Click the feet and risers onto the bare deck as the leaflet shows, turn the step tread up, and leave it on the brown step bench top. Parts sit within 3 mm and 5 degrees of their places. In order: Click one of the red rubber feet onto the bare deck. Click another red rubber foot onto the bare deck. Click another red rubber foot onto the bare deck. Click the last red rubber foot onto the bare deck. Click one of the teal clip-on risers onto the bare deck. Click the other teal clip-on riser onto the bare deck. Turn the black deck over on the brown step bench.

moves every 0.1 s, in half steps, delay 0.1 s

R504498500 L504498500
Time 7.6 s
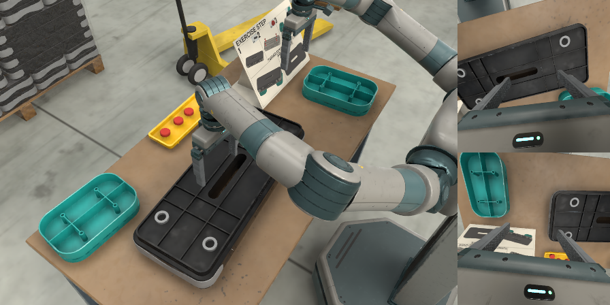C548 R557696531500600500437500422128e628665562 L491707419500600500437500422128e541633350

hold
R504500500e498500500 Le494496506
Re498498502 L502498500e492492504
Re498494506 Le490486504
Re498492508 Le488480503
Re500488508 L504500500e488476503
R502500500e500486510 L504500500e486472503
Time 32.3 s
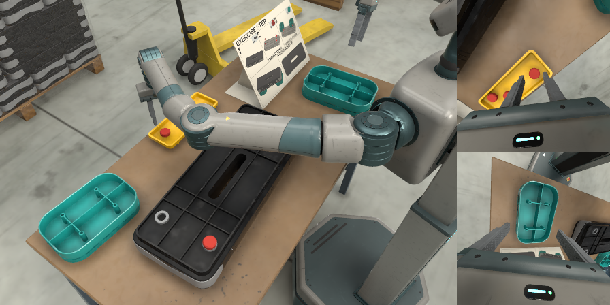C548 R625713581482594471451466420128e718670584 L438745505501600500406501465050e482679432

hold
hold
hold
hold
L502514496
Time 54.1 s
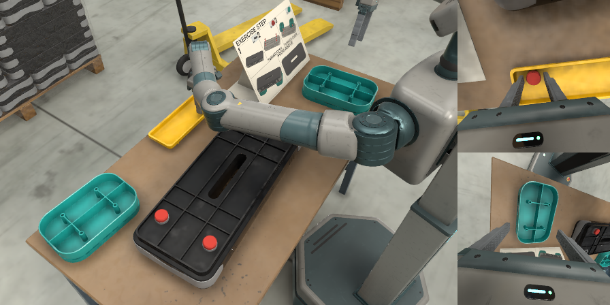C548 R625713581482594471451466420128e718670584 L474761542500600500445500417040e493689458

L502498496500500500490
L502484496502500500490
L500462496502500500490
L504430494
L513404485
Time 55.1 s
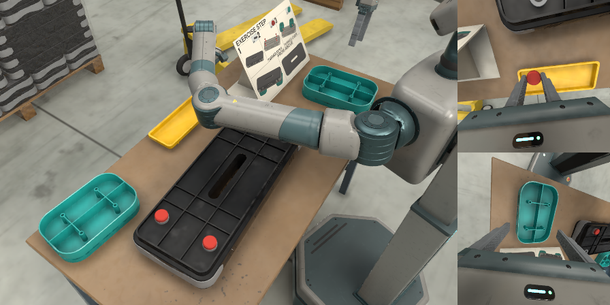C548 R625713581482594471451465420128e718670583 L482734533499600501445500417038e487677448

L586466404
L587486402e479506427
L588496404e483508433
L576498416e487506445
L561498433e492506460
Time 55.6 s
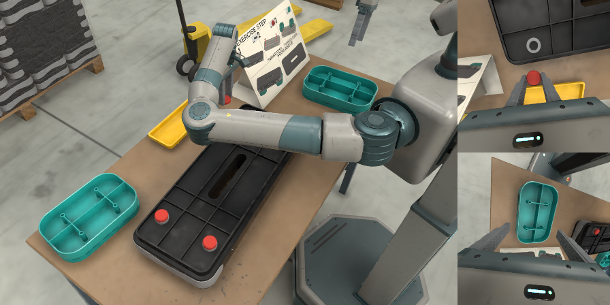C548 R625712581482594471451466420128e718670584 L499730514499600501445500417038e482677432

L540500454e495502474
L523500475
hold
hold
hold
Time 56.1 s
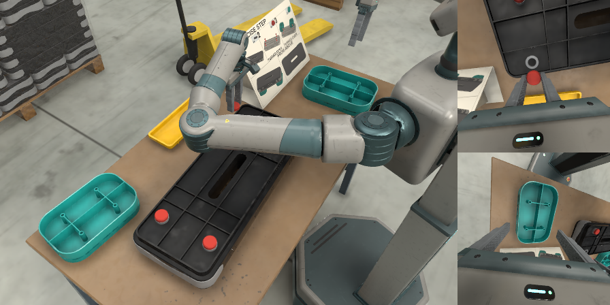C548 R625713581482594471451466420128e718670584 L504730509500600500445500417038e481677428

hold
L515510487
L531520479
L539530472
L537534474
L525532483
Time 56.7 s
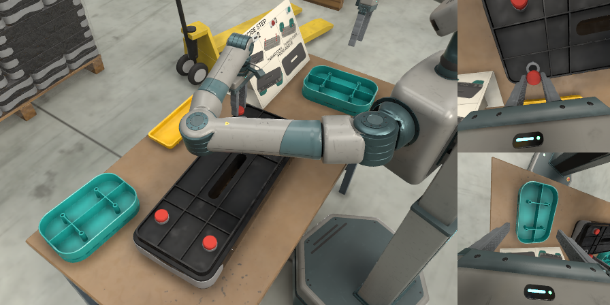C548 R625712581482594471451466420128e718670584 L509734505500600500445500417038e481680426

L514530489
L506526496
L502524498
L500522498
L500520498
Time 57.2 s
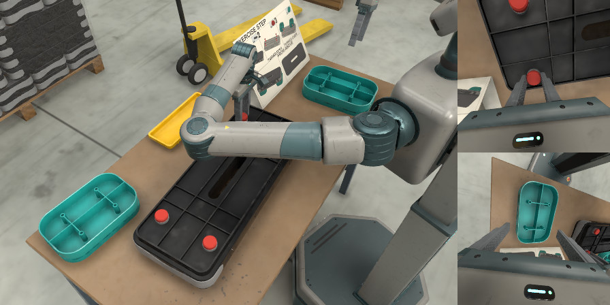C548 R625713581482594471451466420128e718670584 L511740504500600500445500417038e481683425

L500514498
hold
hold
hold
L500502498
L502496498
